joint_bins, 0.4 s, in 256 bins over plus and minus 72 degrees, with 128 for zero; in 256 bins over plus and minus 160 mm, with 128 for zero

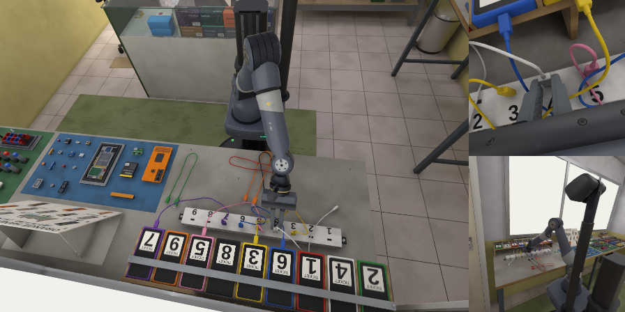R joints -22 40 91 -68 17 84, 627 165 56, 70 -1 -71, -1 -100 0, 15. Torso joints 463. Base. Camera 891 130 908, -52 -14 -84, -14 99 -8

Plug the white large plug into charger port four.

128 129 128 125 128 131 0 128 128 128 128
